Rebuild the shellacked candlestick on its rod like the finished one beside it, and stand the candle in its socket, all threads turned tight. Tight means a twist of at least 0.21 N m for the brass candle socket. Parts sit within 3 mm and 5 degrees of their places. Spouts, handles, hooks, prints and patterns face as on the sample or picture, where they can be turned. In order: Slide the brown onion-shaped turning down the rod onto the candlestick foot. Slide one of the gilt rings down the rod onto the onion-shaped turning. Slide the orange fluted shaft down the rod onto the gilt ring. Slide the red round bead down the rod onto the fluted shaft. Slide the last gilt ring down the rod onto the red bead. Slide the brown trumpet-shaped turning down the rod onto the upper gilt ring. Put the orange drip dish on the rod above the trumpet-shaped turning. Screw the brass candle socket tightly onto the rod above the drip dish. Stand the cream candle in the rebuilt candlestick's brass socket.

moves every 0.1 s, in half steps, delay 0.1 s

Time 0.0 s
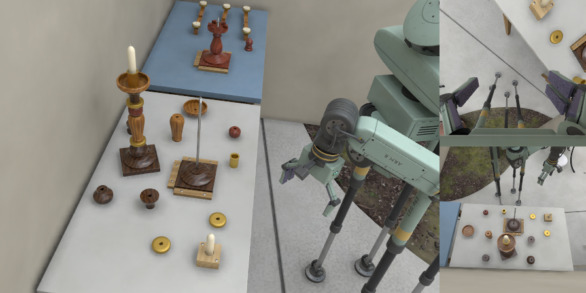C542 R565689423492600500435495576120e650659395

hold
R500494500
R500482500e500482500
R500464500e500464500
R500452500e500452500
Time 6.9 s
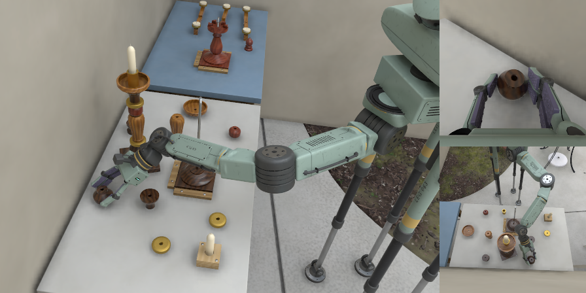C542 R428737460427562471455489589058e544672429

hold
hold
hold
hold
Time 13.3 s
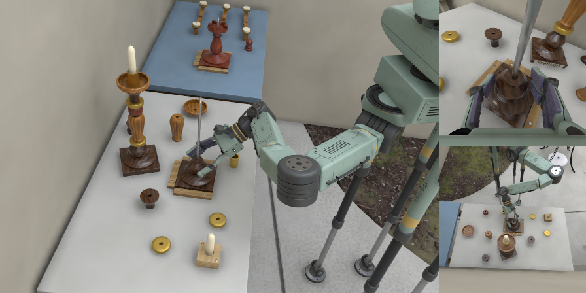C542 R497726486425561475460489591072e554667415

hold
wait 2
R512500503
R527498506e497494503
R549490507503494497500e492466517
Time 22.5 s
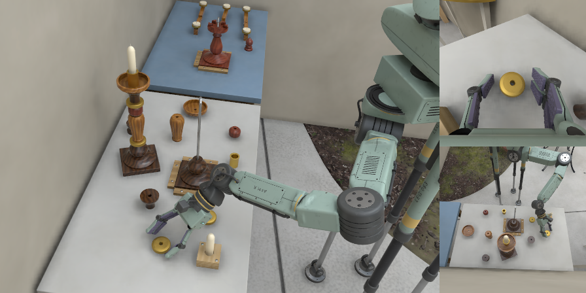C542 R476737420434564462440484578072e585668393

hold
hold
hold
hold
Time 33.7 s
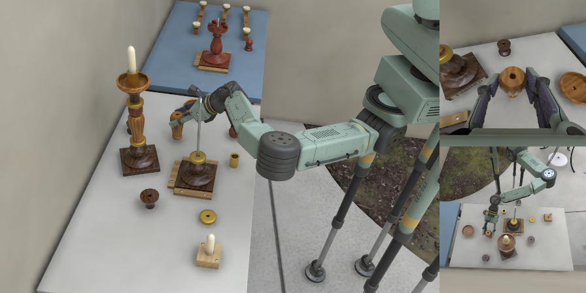C542 R478719533429564529537500593049e544662430

R512398473500502500500e535434470
R515394468500502500500e542434467
R515388463500502500500e548434464
R515392463500504500500e543462464
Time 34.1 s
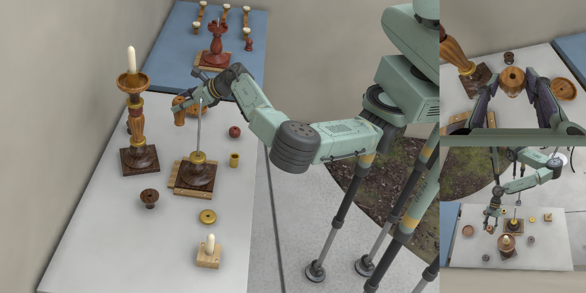C542 R480698527429564530539500592049e550650424

R514394461e538486462
R514394457500502500500
R516392456500502500500e536490467
R518392455500504500500e527504471
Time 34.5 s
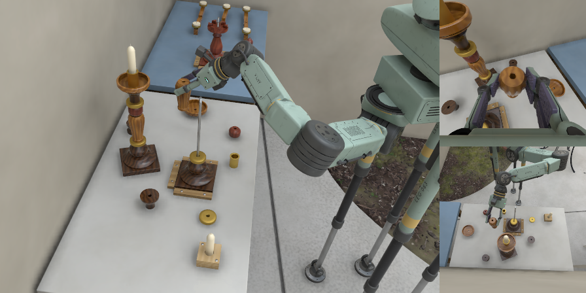C542 R484675519430564531541500591049e559643417

R516398452e529500472
R517400447500502500500
R520402446500504500500
R522406440500504500500
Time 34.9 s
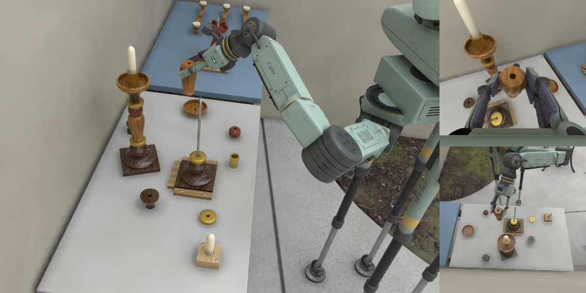C542 R488654509431564533543500590049e567642411

R527416430500504500500
R528434423500504500500
R529464425501504502500
R523498436500504500500
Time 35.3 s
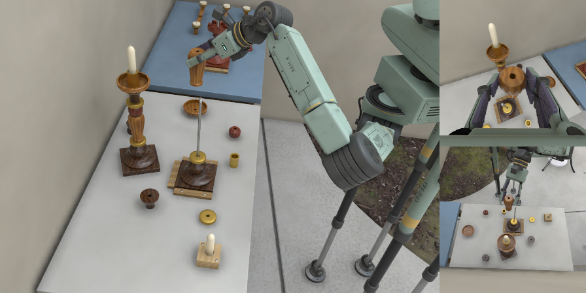C542 R494637494432564536547500589049e576640405

R514516457
R508520477500502500500
R503514492
R501506497
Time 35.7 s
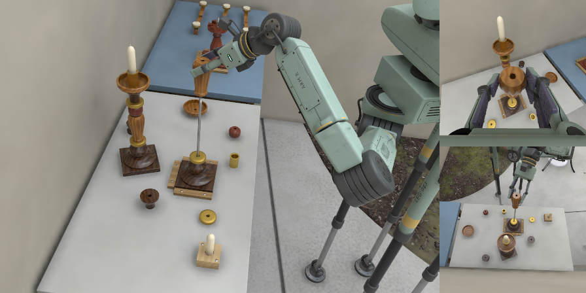C542 R497640486433564537548500588049e582646399

hold
hold
R500508500
R500516500
R499524498
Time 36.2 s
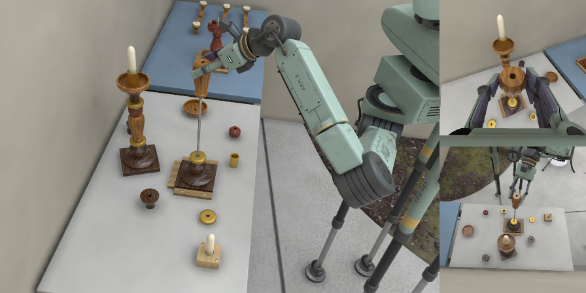C542 R497641486433564537548500588049e582647398

R499530498
R500550500
R501574502
R500594500e506554484
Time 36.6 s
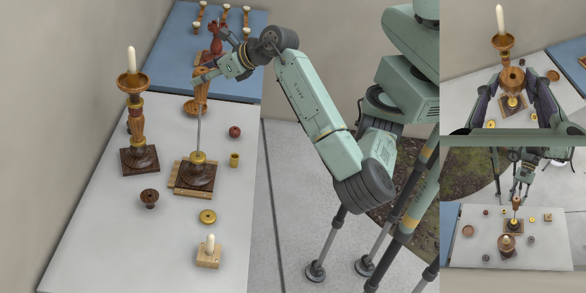C542 R497648486433564537548500588049e583651397

R500606500e508562483
R500612500e511566485
R502612499
R502612499
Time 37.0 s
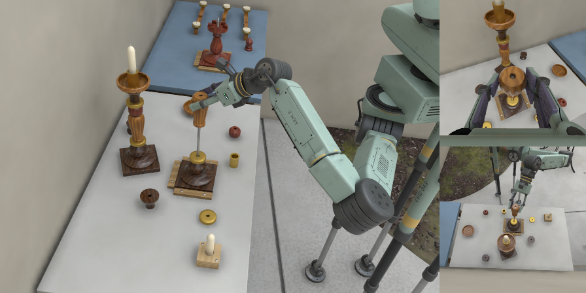C542 R497669486432564537548500588049e585663393

R500604500
R500588500
R502570499
R502546499
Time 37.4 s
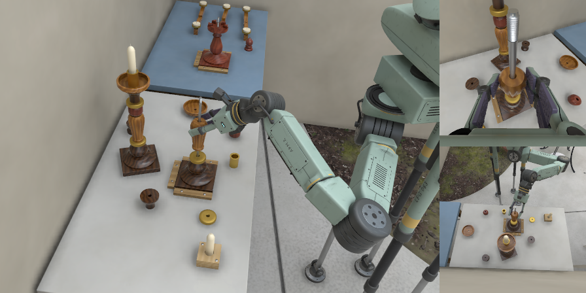C542 R497691486433564537548500588049e588676391

R500528500
R500512500
hold
hold
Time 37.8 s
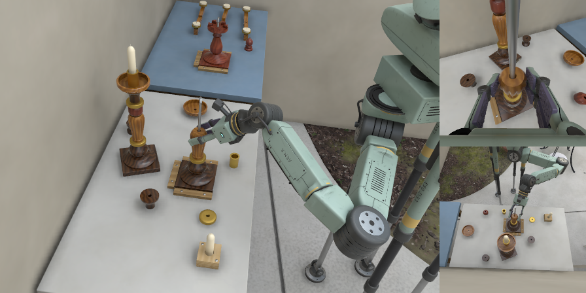C542 R497698486432564537548500588049e589681391

R500502500499500498520
hold
hold
hold
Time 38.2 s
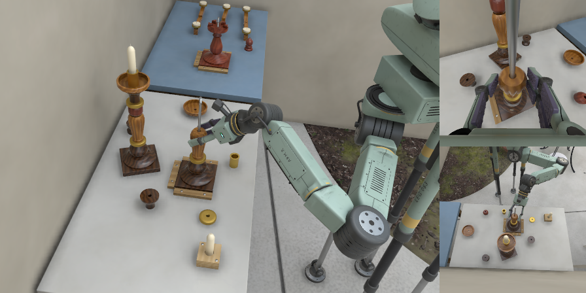C542 R497698486433564537548500588059e589681391

hold
hold
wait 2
R512500493
R528500488500502500500
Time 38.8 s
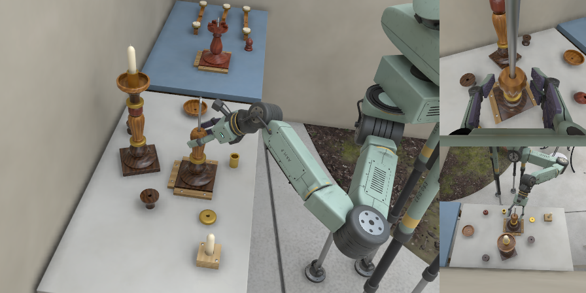C542 R497698486433564537548500588069e589680391

R554496488498508496500
R571494498494518492500
R572498521491526489500
R563506551490532487500
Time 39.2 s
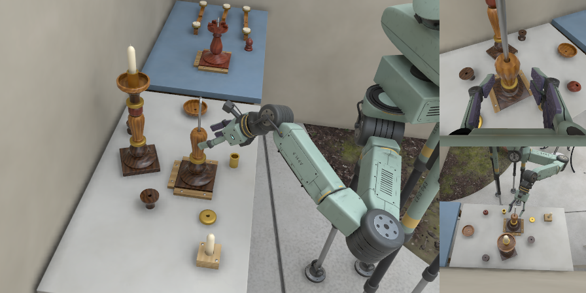C542 R507698484437567540554500584069e597680388

R553518578490536487500
R541524591492538491495
R535532598496538495500
R530538602499536498500
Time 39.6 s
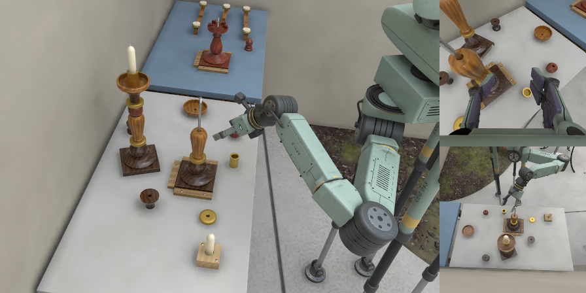C542 R519701498453574548572501569069e589676391

R529542603504534500500
R530546600508534503500
R532552595510532504500
R532554586511528506500
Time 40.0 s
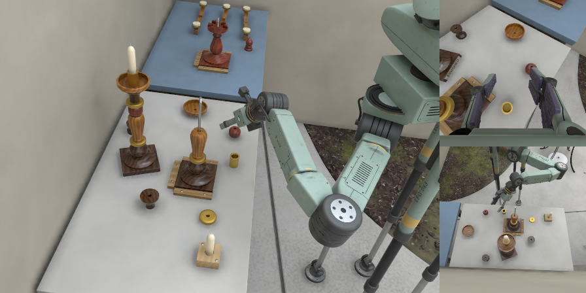C542 R525709519467573560587500549064e574681398

R524552568510522504500
R519548550508516503500
R511538532505510502500
R503524518
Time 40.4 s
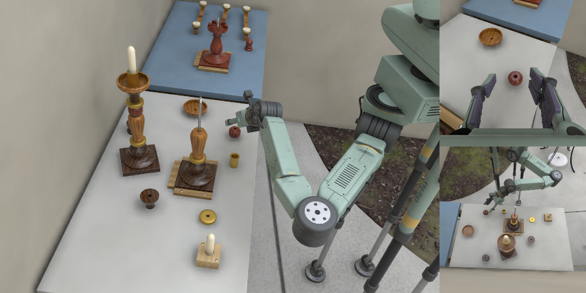C542 R530720534476568569594500533064e567691405

R501514506
R498504501500502500500
R499500498
hold
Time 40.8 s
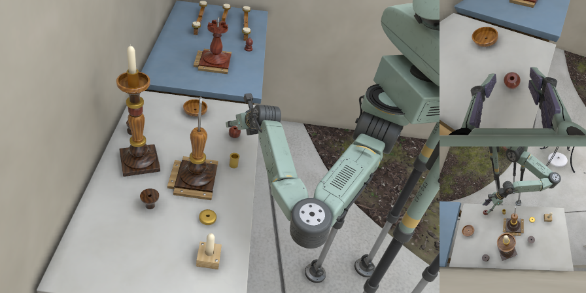C542 R531724537477567571595500531064e566694406

R500502500
R498510505
R497520508
R495534515
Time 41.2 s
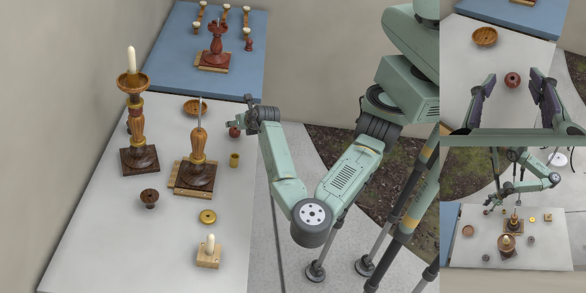C542 R530724537477567571595500531064e566694407

R494544518
R494544518
R495534513
R496522510
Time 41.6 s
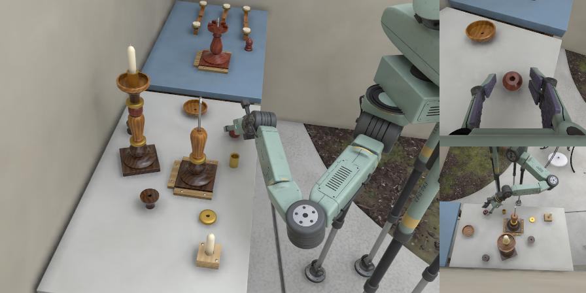C542 R529732540477567571595500531064e565699409

R498516505
R499508503
hold
hold
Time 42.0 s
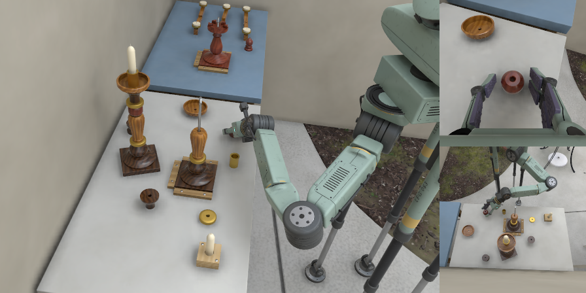C542 R529736542477567571595500531064e564702411

R500500500500500500468
hold
hold
hold
hold
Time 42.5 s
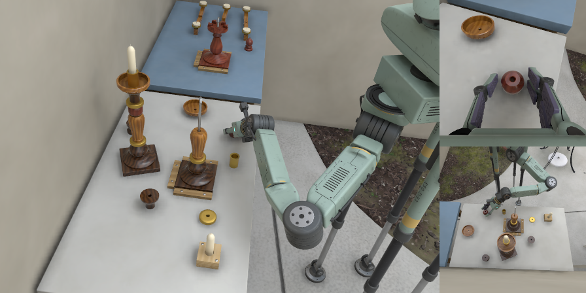C542 R529736542477567571595500531054e564702411

hold
hold
hold
hold
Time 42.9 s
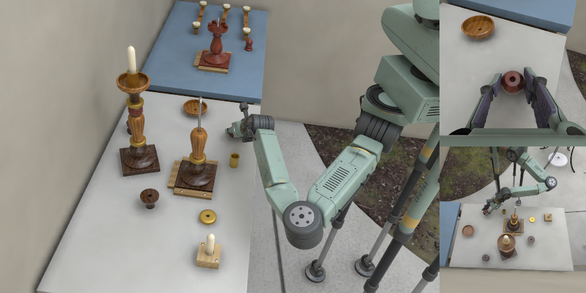C542 R529736542477567571595500531042e564702411

hold
hold
hold
R499486498500498500500
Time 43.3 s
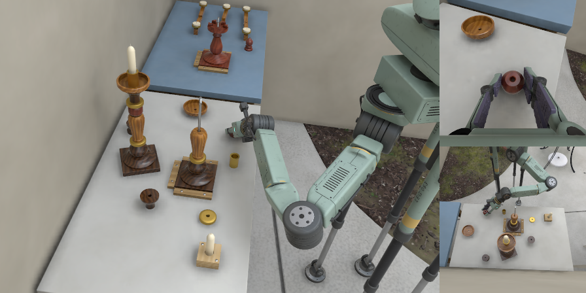C542 R529736542477567571595500531042e564702411

R497470497500496500500
R487446490500492500500
R479428481500490500500
R472412471500488500500
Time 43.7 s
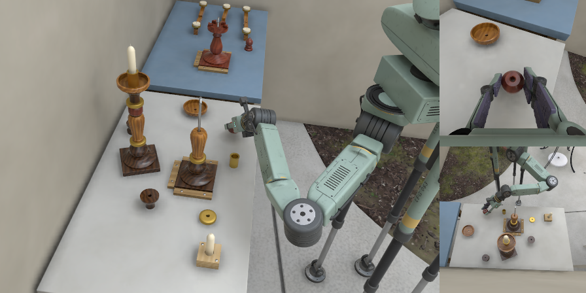C542 R527728540474567570594500535042e563699410

R467406464500486500500
R463404459500484500500
R462402457503484501500
R464402457501484502500
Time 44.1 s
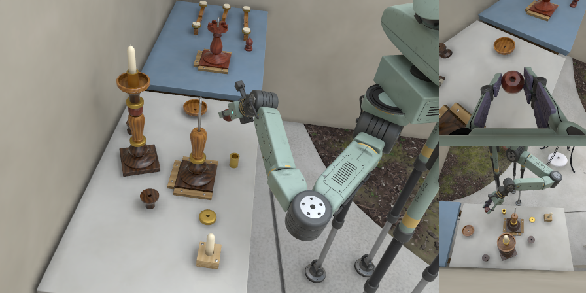C542 R520708532467567566590500544042e564688407

R466404456500484500500
R468402455500482500500
R472404453500482500500
R471404452500482500500
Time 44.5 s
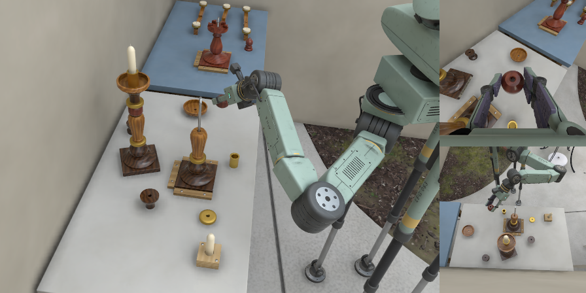C542 R513688523459567562584500555042e566676404

R473406451500482500500
R474406448501480502500
R475406446501478502500
R474410439500476500500
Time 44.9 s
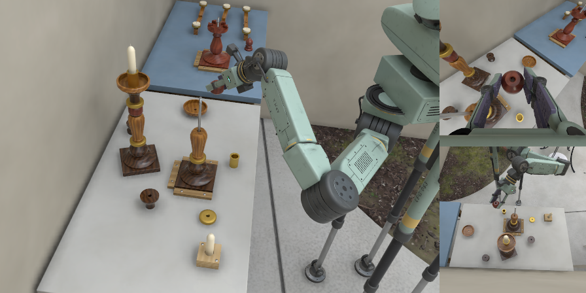C542 R508668512451567556575500566042e570665402

R474418433500476500500
R471432426500472500500
R468448420500470500500
R471478426500472500500
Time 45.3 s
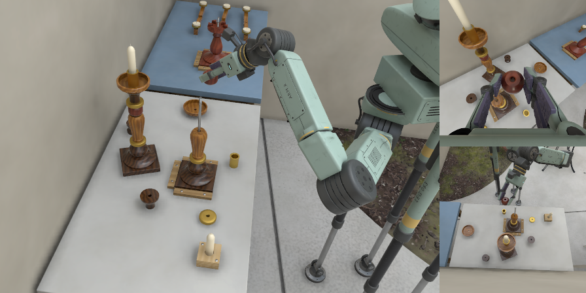C542 R502652497441567546561500579042e575654400

R476506438500478500500
R483520460500484500500
R491520478500490500500
R497512493498494501500
